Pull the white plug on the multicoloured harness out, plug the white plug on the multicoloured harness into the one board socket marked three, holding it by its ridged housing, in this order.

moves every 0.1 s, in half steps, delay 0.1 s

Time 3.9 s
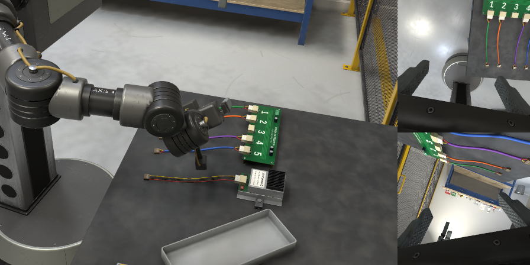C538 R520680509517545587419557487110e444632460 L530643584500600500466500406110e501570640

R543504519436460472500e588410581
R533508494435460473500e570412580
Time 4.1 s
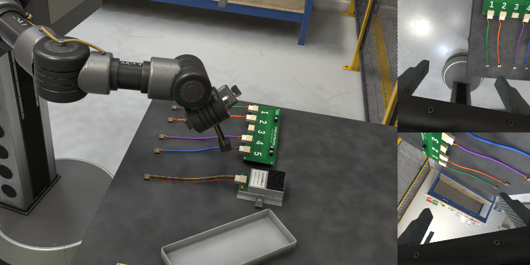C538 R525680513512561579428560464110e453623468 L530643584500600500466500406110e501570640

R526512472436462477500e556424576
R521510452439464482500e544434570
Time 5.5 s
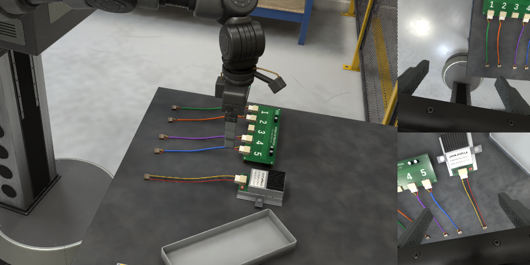C538 R532676484504600500480501402110e467600496 L530643584500600500466500406110e501570640

hold
R502520499500500500460
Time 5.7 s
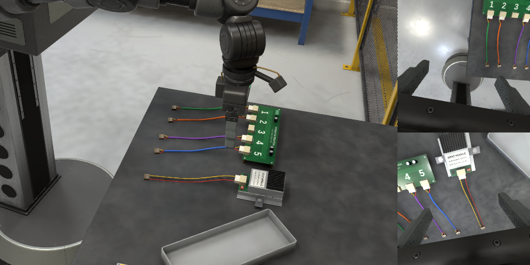C538 R532676484503600500480500402110e467600496 L530643584500600500466500406110e501570640

R504542499500500500460
R507566499498500501460
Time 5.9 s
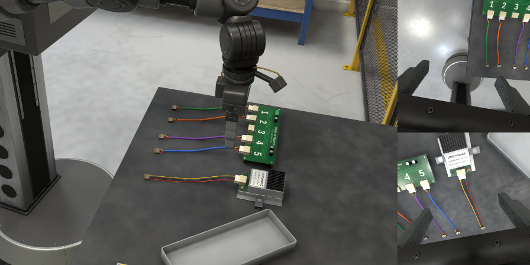C538 R532678484503600500480500402110e468602496 L530643584500600500466500406110e501570640

R509578498500500500460
R510588497500500500460
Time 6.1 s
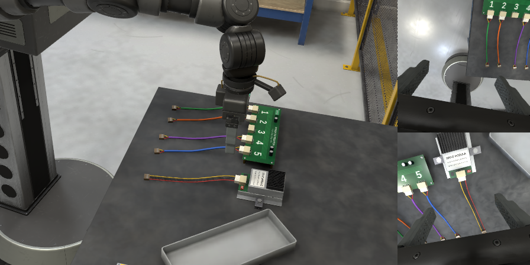C538 R533685484503600499480500402084e469607496 L530643584500600500466500406110e501570640

R512592498500500500461e519574505
R510590500e520576512
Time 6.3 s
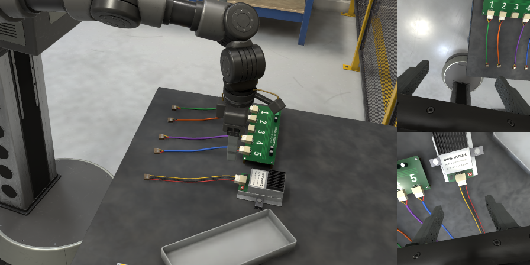C538 R534693483503600499480500402055e471614496 L530643584500600500466500406110e501570640

R509584498
R507570497
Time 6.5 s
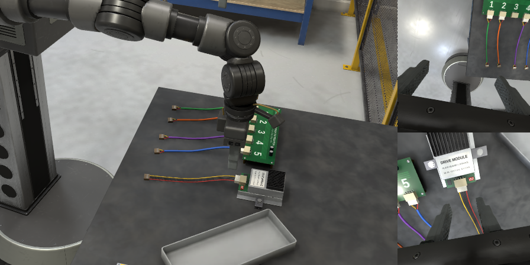C538 R535702483502600499480500402038e473621497 L530643584500600500466500406110e501570640

R504556499
R503538500
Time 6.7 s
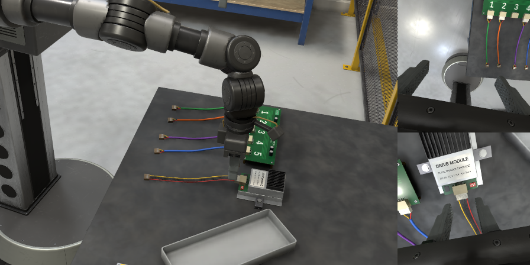C538 R535709483502600499480500402038e474625498 L530643584500600500466500406110e501570640

R503526500
hold
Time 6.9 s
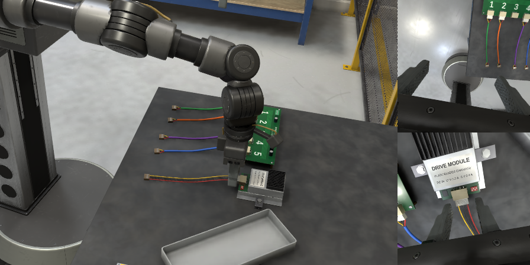C538 R536712483503600499480500402038e474627499 L530643584500600500466500406110e501570640

R500506500
hold
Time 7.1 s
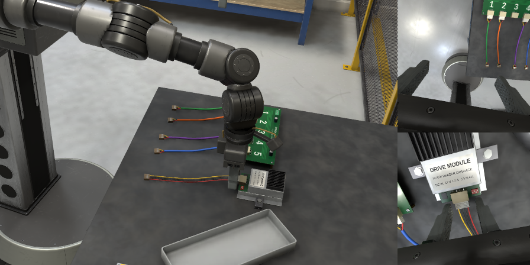C538 R536714483503600499480500402038e474628499 L530643584500600500466500406110e501570640

hold
R500498500
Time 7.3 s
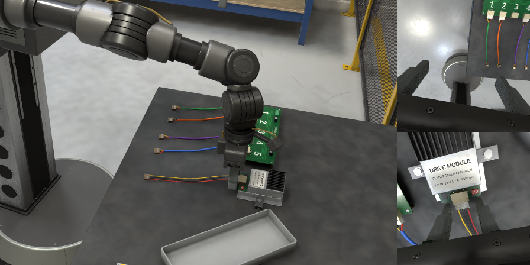C538 R536714483503600499480500402038e474628499 L530643584500600500466500406110e501570640

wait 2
R500498500
hold
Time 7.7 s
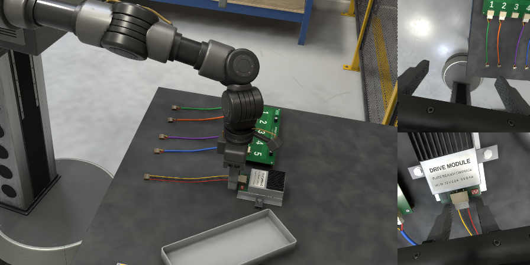C538 R536713483503600499480500402038e474628499 L530643584500600500466500406110e501570640

R500498500
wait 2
R500500500500500500462
hold
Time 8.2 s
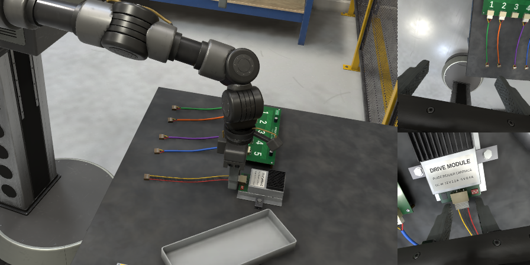C538 R536713483503600499480500402038e474628499 L530643584500600500466500406110e501570640

hold
hold
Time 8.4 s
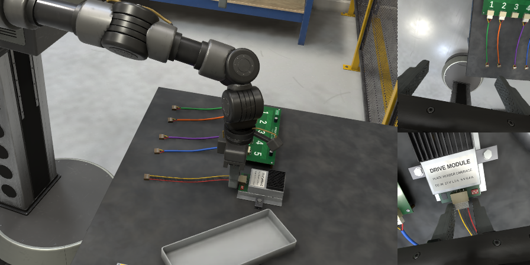C538 R536713483503600499480500402020e474628499 L530643584500600500466500406110e501570640

hold
hold
R497500497500496500500
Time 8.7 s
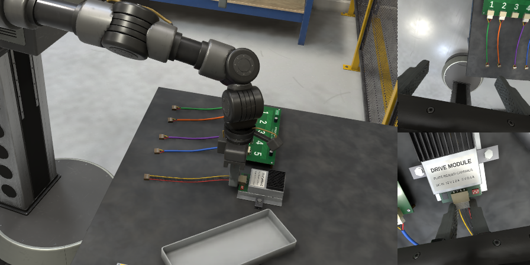C538 R536713483503600499480500402020e474628499 L530643584500600500466500406110e501570640

R491498492500490500500
R490498498500494500500e495498484
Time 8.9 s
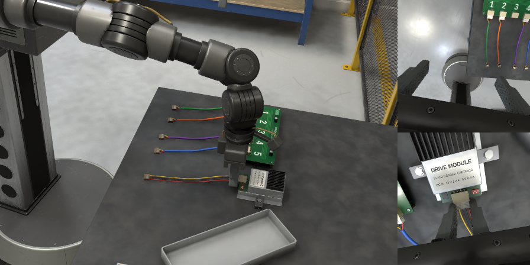C538 R536713483503600500483500401020e474627498 L530643584500600500466500406110e501570640

R489498509498512501500e496504495
hold
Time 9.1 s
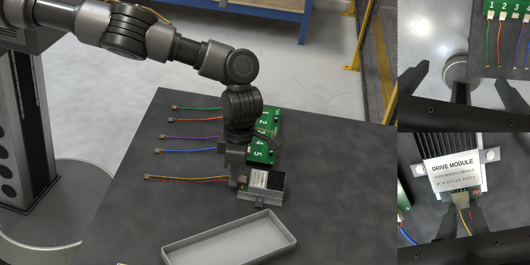C538 R536713483504600499482500402020e473628497 L531643584500600500467500406110e501570640

R487498497500496503500
R487498497
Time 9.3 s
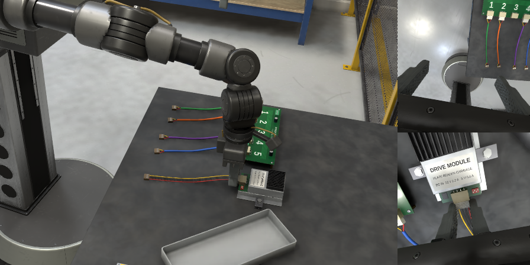C538 R536713483504600499480499402020e473628497 L531643584500600500466500406110e501570640

R489498509501504502500 L497498503
R489498509
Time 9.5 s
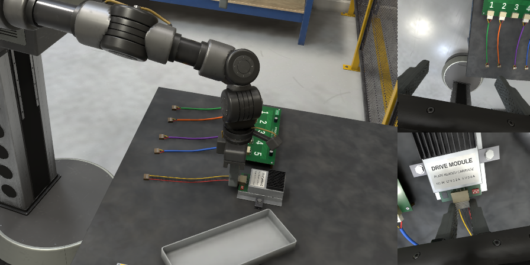C538 R536713483504600499482499402020e473628497 L531643584500600500466500406110e501570640

R487498497501496502500
R487498497
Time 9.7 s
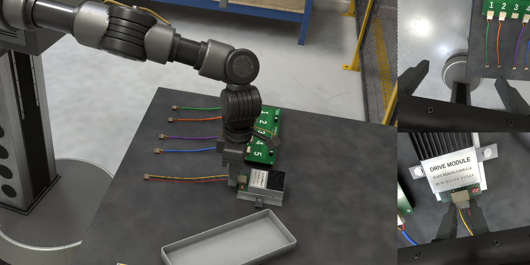C538 R536713483504600499481500402020e473627496 L531643584500600500466500406110e501570640

R489498509501506504500
R489498509
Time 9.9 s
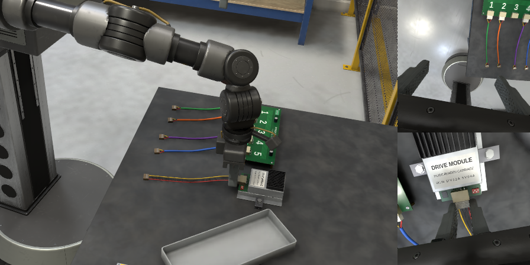C538 R536713483504600499481500402020e473628496 L531643584500600500467500406110e501570640

R487498497500496503500
hold
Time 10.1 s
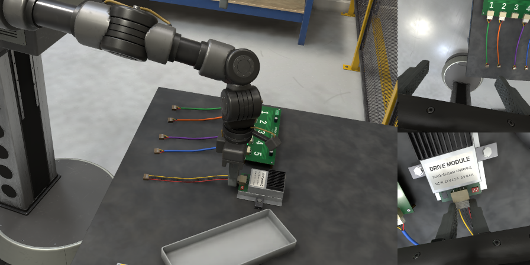C538 R535713483504600499480500402020e473628497 L531643584500600500466500406110e501570640

R488498507500504503500
hold
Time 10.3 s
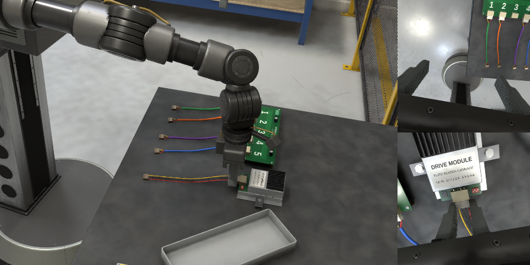C538 R535713483504600499482500402020e473627496 L531643584500600500466500406110e501570640

R487498497500496503500
R487498497
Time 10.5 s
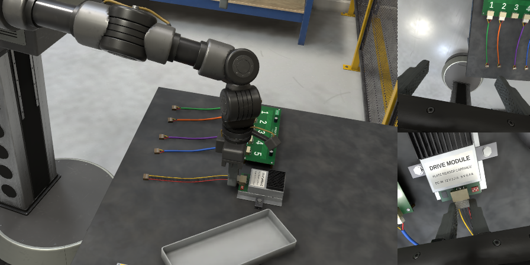C538 R535713483504600499480499402020e473627496 L531643584500600500466500406110e501570640

R488498507501504502500
hold
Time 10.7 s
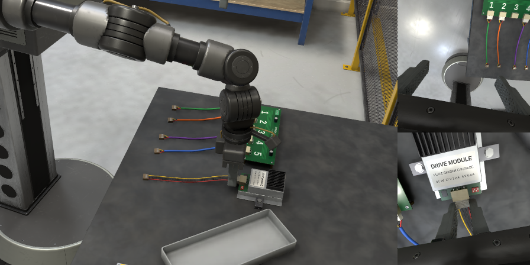C538 R535713483504600499481500402020e472627495 L531643584500600500466500406110e501570640

R487498497501496504500
hold
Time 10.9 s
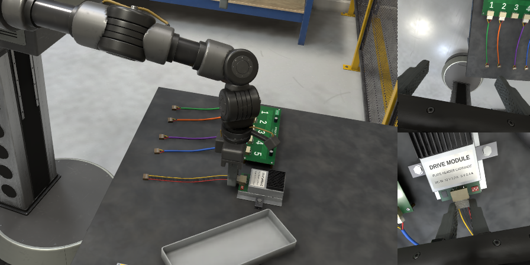C538 R535713483504600499481500402020e472627495 L531643584500600500466500406110e501570640

R489498509500506503500
R489500509
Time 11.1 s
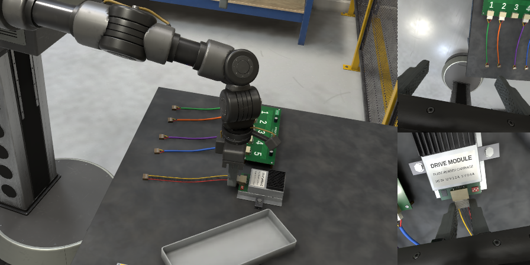C538 R535713483504600499481499402020e473627496 L531643584500600500466500406110e501570640

R487500497501494502500
R486498496503488503500
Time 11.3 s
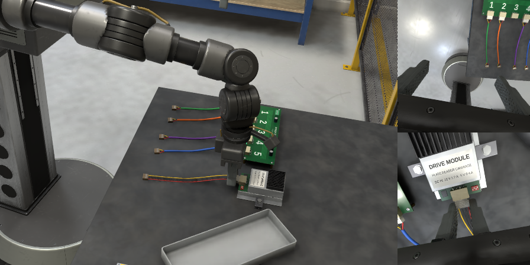C538 R535713483504600499481500402020e472627495 L531643584500600500466500406110e501570640

R489498506501506504500
hold
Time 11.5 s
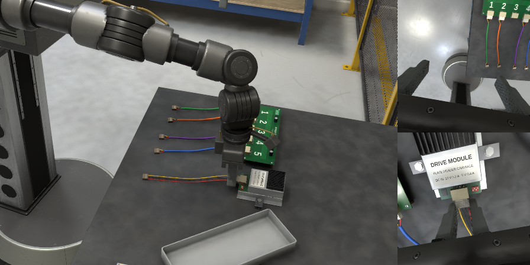C538 R535713483504600499481500402020e472627495 L531643584500600500467500406110e501570640

R487500497500494503500
R487500497501488502500
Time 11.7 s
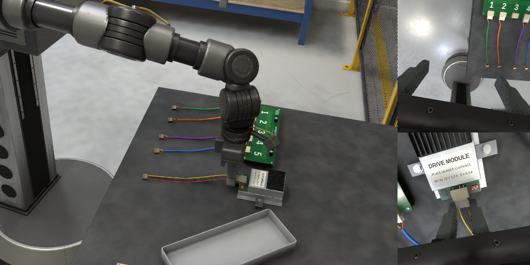C538 R535713483503600499481500402020e472627496 L531643584500600500466500406110e501570640

R491500508500506503500
R492500512500516503500
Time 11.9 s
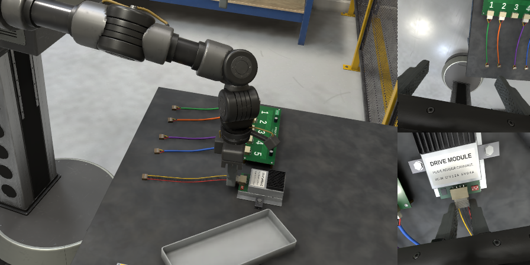C538 R534713483504600499481500402020e472627495 L531643584500600500466500406110e501570640

R492500506500504503500
R492500499501492502500
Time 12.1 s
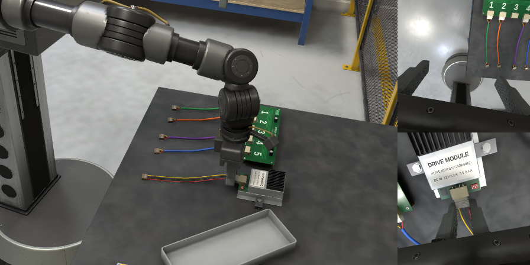C538 R534713484503600499478499403020e472627495 L531643584500600500466500406110e501570640

hold
hold
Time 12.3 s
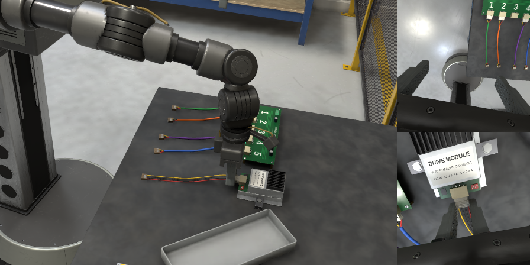C538 R534713483504600499481500402020e472627495 L531643584500600500466500406110e501570640

hold
hold
R484500503
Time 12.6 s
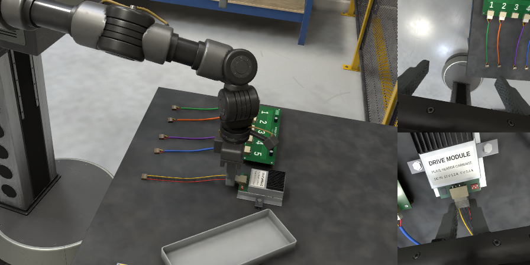C538 R534713483504600499481500402020e472627495 L531643584500600500466500406110e501570640

R475498504
R469486507
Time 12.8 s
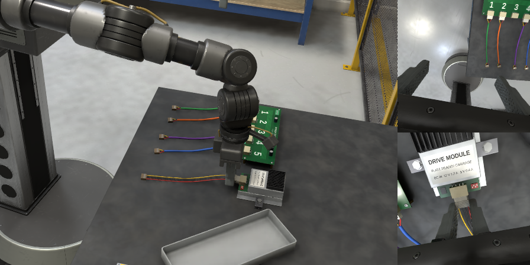C538 R532713484503600499481500402020e471626492 L531643584500600500466500406110e501570640

R473472508
R485452517
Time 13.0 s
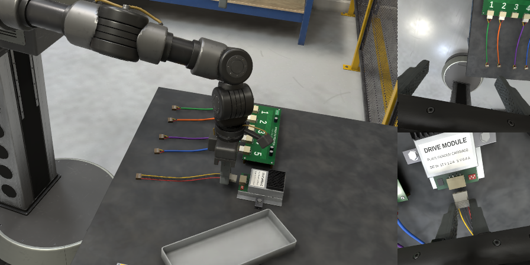C538 R530711484503600499481499402020e468623489 L530643584500600500466500406110e501570640

R495444532
R503450562
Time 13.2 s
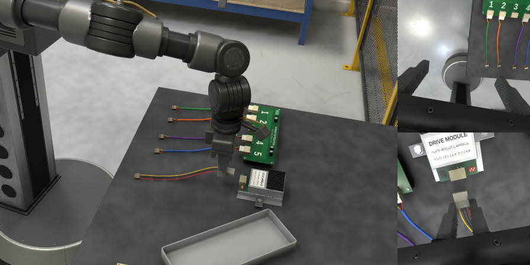C538 R529706487503600499481500402020e467619488 L530643584500600500466500406110e501570640

R510466589
R516482606
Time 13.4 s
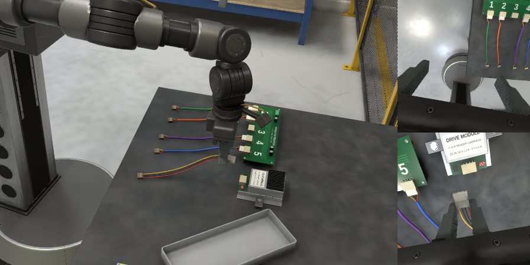C538 R530702495503600499481500402020e468617490 L530643584500600500467500406110e501570640

R519492610e529486561
R519500610e530486569
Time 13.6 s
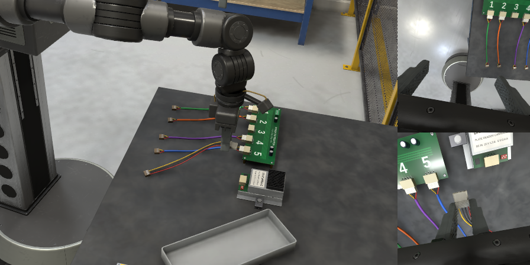C538 R531701505503600499481500402020e471616495 L530643584500600500467500406110e501570640

R519502610e529494571
R518506609
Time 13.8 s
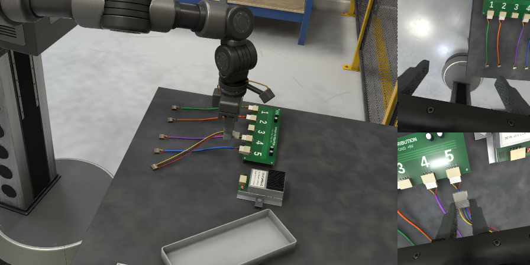C538 R533701516502600499481499402020e474615503 L530643584500600500466500406110e501570640

R518512606
R517526589
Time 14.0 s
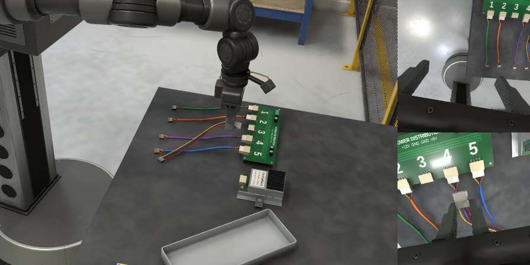C538 R535702526503600499481499402020e476616510 L530643584500600500466500406110e501570640

R517540569
R513548536
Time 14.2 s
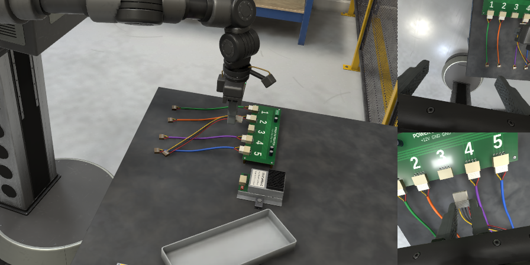C538 R537706534502600499481499402020e479619516 L530643584500600500466500406110e501570640

R511546514
R510536500
